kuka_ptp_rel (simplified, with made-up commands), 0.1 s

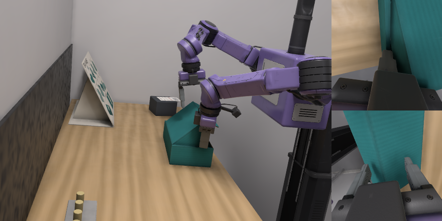R joints 113 17 75 95 -26 -101 15, 415 9 188, -20 0 -98, 98 -4 -20, 72. L joints 119 60 51 126 -56 -71 61, 398 176 88, -4 -24 -97, -24 -94 25, 0. Torso joints 776. Base. Camera 718 1364 507, -14 -96 -25, -99 12 11

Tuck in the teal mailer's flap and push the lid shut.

R: PTP_REL {A1 -0.68, A2 0.30, A3 -0.51, A4 1.90, A5 -1.83, A6 1.97, A7 0.34}
